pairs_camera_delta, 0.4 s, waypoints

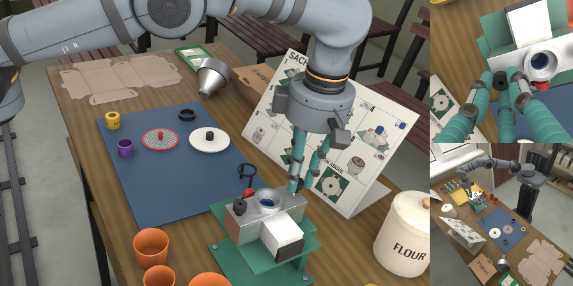R 152 68 722, -7 80 60, -61 44 -66, 23. Base. Camera 710, 7 -80 -60

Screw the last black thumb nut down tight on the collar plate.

position x=-1 y=+7 z=+5 rotation rx=+0.0 ry=+0.0 rz=-0.1 grip=-22 | base forward=+0 left=+0 turn_left=+0.0
